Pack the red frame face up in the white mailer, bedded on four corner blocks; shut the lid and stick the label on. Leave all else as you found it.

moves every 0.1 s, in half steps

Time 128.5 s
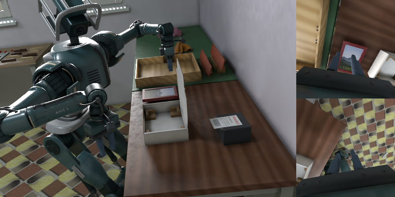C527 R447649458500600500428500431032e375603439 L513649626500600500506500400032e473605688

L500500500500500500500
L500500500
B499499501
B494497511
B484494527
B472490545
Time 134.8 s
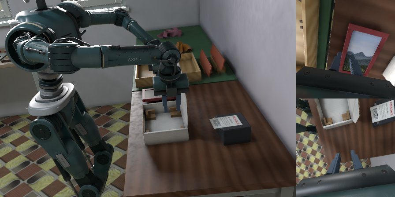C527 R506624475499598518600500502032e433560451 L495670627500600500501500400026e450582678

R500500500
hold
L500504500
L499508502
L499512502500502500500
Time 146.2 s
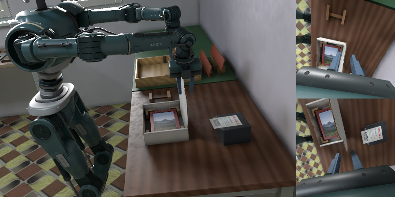C527 R521622502499598518600500502032e450560470 L519623580500600500600500502028e472572639

R503526510 L500544504500500500497
R501538509500500500497 L501544503
R500536506 L500536500500500500497
R499528504500500500497 L500526500
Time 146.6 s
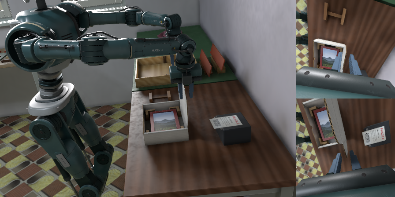C527 R521628503499598518600501502026e451563471 L519631581500600500600500502022e472577639

L500514500500500500497
R499504502500500500497 L500506500
L500500500500500500497
R500500500500500500497
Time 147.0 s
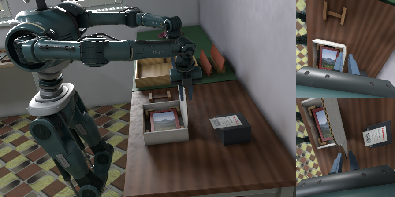C527 R521630504499598518600500502020e451564471 L519633581500600500600500502016e472577639

L500500500500500500497
R500500500500500500497
L500500500500500500497
R500500500500500500497
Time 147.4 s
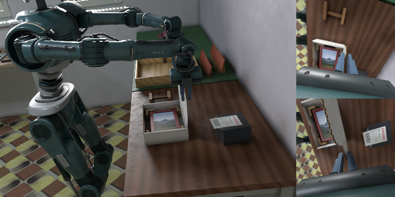C527 R521630504499598518600500502014e451564471 L519633581500600500600500502009e472577639

L500500500500500500497
R500500500500500500497
L500500500500500500497
R500500500500500500497
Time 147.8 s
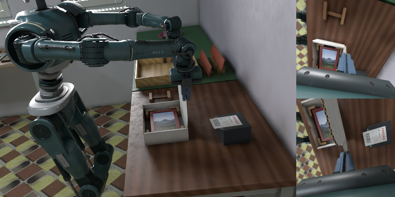C527 R521630504499598518600500502006e451564471 L519633581500600500600500502002e472577639

hold
hold
hold
R496500500500512500500e498490495 L496500499500488500507
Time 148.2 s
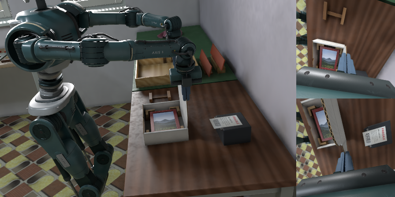C527 R521630504500598518600500501002e451564471 L519633581500600500600500502001e472577639

R491500501500526500507 L492500499500474500500
R484500502501548498500 L484500496499452497500
R477500504499566497500 L477500493499434497500
R473500509501574498500e473478466 L474502490499424497500
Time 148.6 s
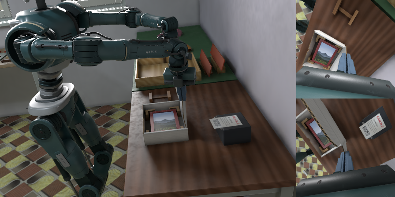C527 R517630504508598516593498464002e447561466 L515633580501600500592499539002e471578641

R474500511501576496500e476472473 L475502488497422497500
R477500515501578496500e481474482 L478502485497422497500
R478500517503578497500e488474491 L481502484497422497500
R481502521505576498500 L483502483497422497500
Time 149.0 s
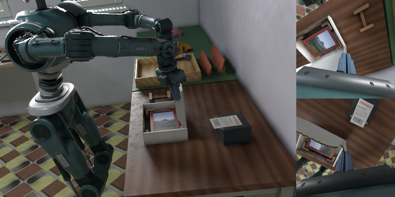C527 R512630507518598510560497420002e443556461 L510633577504600500557497582002e471580642

R483502521505576498500 L484502481495422496500
R487502523505578498500 L489502479495422496500
R489502522504576495500e509482516 L491504479495424496500
R485504518506562491500e503480510 L486506482494438489500
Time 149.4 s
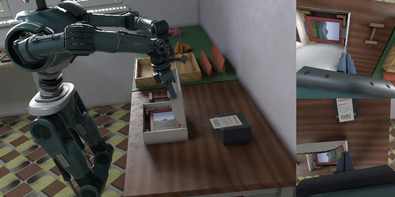C527 R509631512525597501510499401002e444552463 L507634572508600500507499600002e471582639

R478508513507544483500 L479510488494454483500
R466516506505526472500 L468516494496472473500
R454522501503512465500e468526455 L458524498499486463500e487526527
R449530499503504460500e464548449 L450532502502496458500
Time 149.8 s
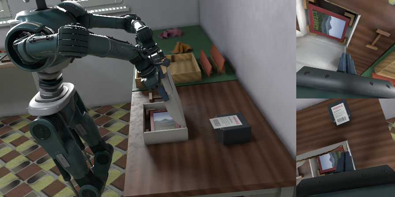C527 R501634513546589499494502400002e440552459 L500637570531595501490502600002e469586643

R451536498503502458500 L452538503502498458500
R454540497502500458500 L454542501501500460507
R458544498502500458500e471584469 L458546503501500460500e493522502
R462548498502500458500e469598475 L463548503502500458500e491534486
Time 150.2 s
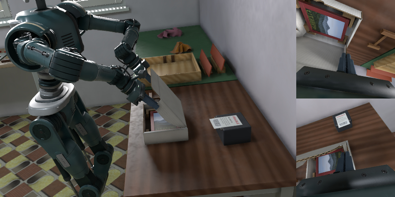C527 R492642513573569500496504400002e433566451 L490645570559580501492505600002e467592644

R467548498501498460500e471596486 L465550501503500458500e498526473
R473542498500498468500e473580492 L472544500502502467500e509500461
R482532497499498476500e475564497 L480532501502502477500e522466450
R490518498499498487500 L490518503503502488500e518466464
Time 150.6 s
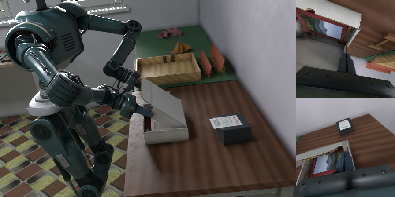C527 R487650513586550501498504400002e427584449 L485653571577564501495504600002e469592636

hold
hold
hold
L500502500499498502512
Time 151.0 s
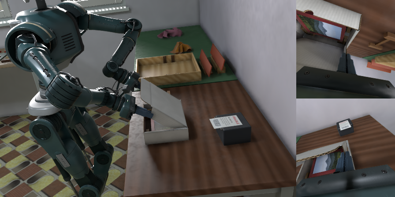C527 R487650513587550501499504400002e426585448 L485653571577564501495503600002e470590634

hold
hold
hold
hold
hold
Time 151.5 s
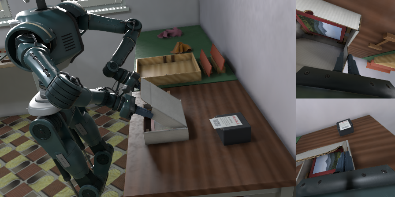C527 R487650513587550501499504400002e426585448 L485653571576564502495504600014e470590634

L484488502503502499500e507482492
L469476507504506500500e512464485
L466470521506506500500e515446489
L477472538507504503500e512444509
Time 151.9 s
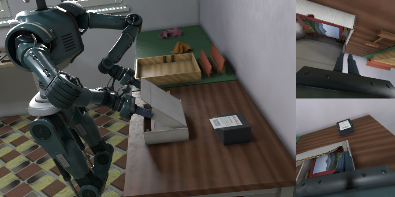C527 R487650513587550501499504400002e426585448 L479649574577564501498501600014e472584632

L511470539506502513500e505440543
L544466526501500524500
L561464498498498533500
L556470472497498540500
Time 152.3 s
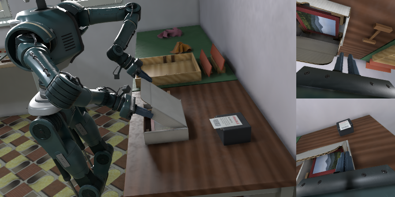C527 R487650513587550501499504400002e426585448 L488642577563578502498500600014e472571642

L534484445497500540500
L509500433498500538500
L495510447500500528500
L492510471499500514500
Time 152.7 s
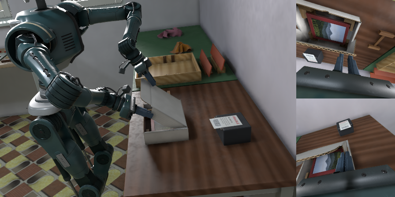C527 R486650513587550501499504400002e427585448 L490642566544590501498500600014e473570637

hold
L494504498
hold
hold
R503500499500502500512 L497504501
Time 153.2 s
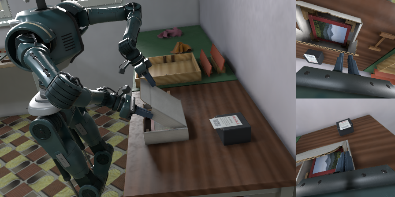C527 R486650512587550501499504400002e426585448 L490642565543590501498501600014e473570636

hold
hold
R499500502
hold
hold
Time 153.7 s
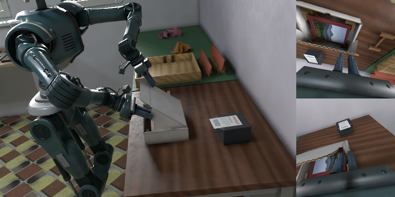C527 R487650512587550500498504400014e427585449 L490642565543590501498500600014e473570636

R500500500
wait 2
R483490500497498501500
R465480495494496500500
R464478477491494501500e453490467
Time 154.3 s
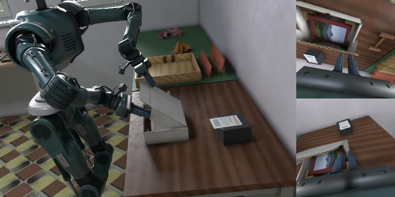C527 R482648512587550501500501400014e425584447 L490642565543590501498500600014e473570636

R479480460490490503500e437478458 L498504499502502501500
R515484456481478510500e449458465 L491516501504510501500
R551488462474464518500e466448476 L484532502508516501500
R576490472468456522500e492446488 L479548505511524500500
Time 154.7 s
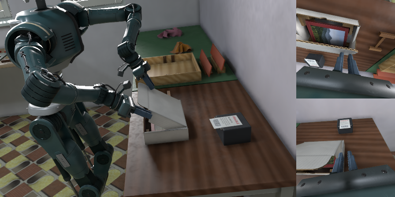C527 R487644503581558508520487403014e414577440 L488647565543590501506496600014e473571636

R582492483465452523497e522448504 L475554503513530501500
R579502512465450525500e564452529 L480542503513528501500
R575512540465452525496e594460552 L490522503513524501513
R570526564464452527500e607472572 L510488497514532501500e500496496
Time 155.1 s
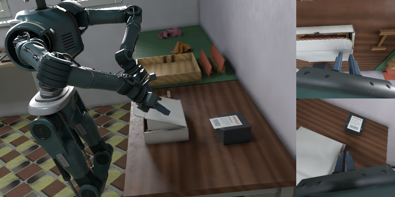C527 R504645507565574517555471422007e426567445 L484653566542591501526487596024e473573633

R564534577464450527493e610484588 L521458491519542501517e504460495
R562534582464450527500e603494600 L514440482523550501500e504462495
R560532582463450524500e597496615 L496438471527556502509e502438468
R554538581462450526500e585506628 L478444463529560503500e500432455
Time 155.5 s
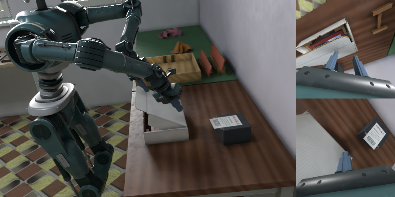C527 R518652524543589515583467456000e448565466 L486641561542591500560472575045e473565631

R550540580465450525500 L471446459528560500510
R542548579466452526500 L459458452525552503500
R535548574468454522500 L455472444519542505506
R519550555476466517500 L455502450510526506500
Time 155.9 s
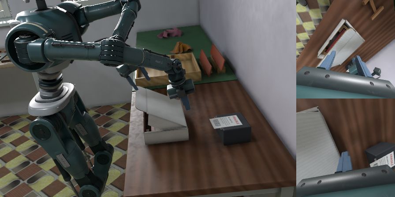C527 R526662540524597504597477494000e460574494 L477634550540592500582465545060e473556619

R507550531486480509500 L457528462504510506500
R496542511492490503500 L468538479
R489532502 L480532492
R488518497 L490518498
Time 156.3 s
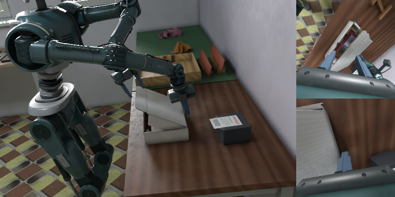C527 R525670543520598500598480501000e460582504 L471641547538593501584466543060e472560612

R490508498
R494500498
hold
hold
hold
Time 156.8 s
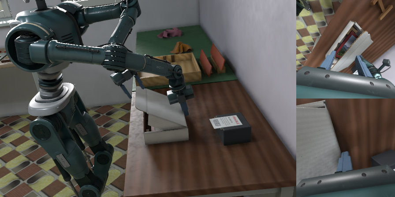C527 R524671543521598500598479501000e460582503 L471641547538593500584466543060e472560612

L506482502501500475512
L508466501501500449500
L504460500501500438500
L503466499499500442500
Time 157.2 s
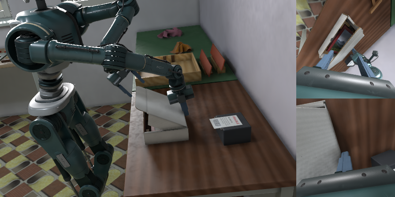C527 R524671543521598500598479501000e460582503 L472635547562578501570443543072e470556604

L511486500499500463500
L519504501
L523514502
L519514501
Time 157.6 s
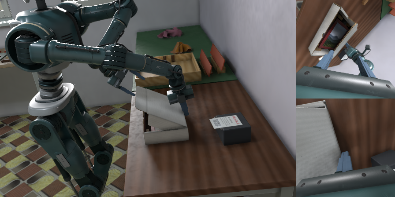C527 R524671543521598500598479501000e460582503 L475635547574567500560433543072e468556599

L515514500
L515516500
R497502501 L517526500501498498500e500510494
L518534503e498516489
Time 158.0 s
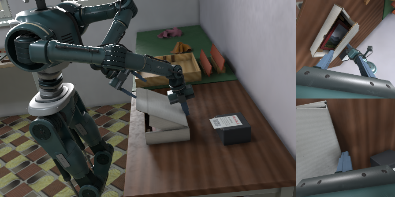C527 R525670542522598500598478501000e460582503 L476638546573568500562434543072e469557599

L525542503e499526491
L533544502e505542504
L543540504501496496500e510550519
L549532506501496498500
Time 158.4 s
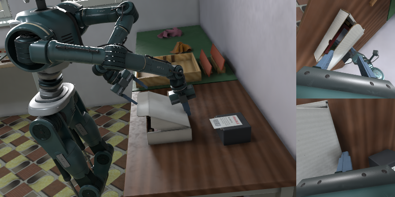C527 R526670542523597500597477501000e460582503 L477645546571570499564436542072e470564600

L536520506
hold
hold
hold
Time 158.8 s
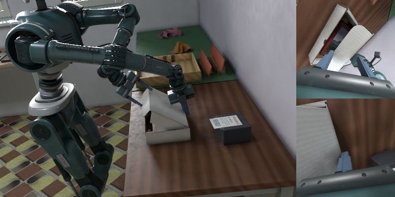C527 R525670542522598500598478501000e460582503 L481648547571570500563436543072e470566601

L516512502500498500500
L525524501501498503486
L525532501499498513500
L517532500500498522500
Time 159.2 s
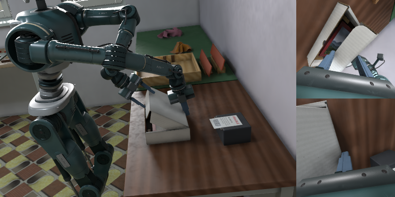C527 R525670542522598500598478501000e460582503 L484652546568573500566438543060e471568603

L513532501501500526500
L509534499500500528500
L505530498499498523500
L503526499500498517500
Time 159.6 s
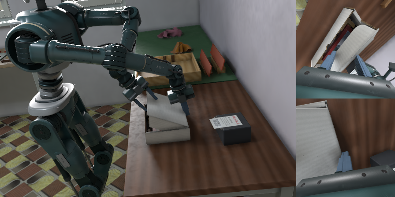C527 R525670542522598500598478501000e460582503 L485658546554584500576451543059e472571607

L501526498500500511500
L500528500499500508500
L498528499498498506500
L500526500498498506500
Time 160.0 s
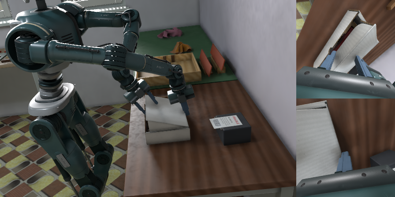C527 R525670542522598500598478501000e460582503 L484663546549587501579456542059e471574607

L502524501
L502518501
L504512501
hold
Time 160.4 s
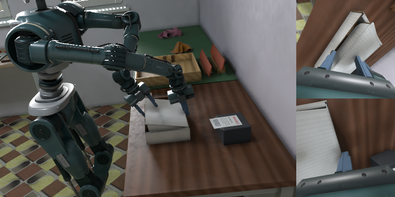C527 R525670542522598500598478501000e460582503 L483666546547588501580457542059e471576607

hold
L497504501498498516511
L492502499498498532517
L486500497497500540500
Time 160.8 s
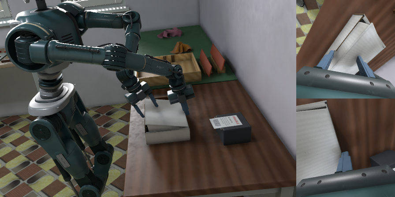C527 R525670543521598500598479501000e460582503 L482666546535594501585468543074e472576609

L487498495498500538500e503502520
L483504495498500532500e501504509
L483514495497500525500
L486522497499500514500
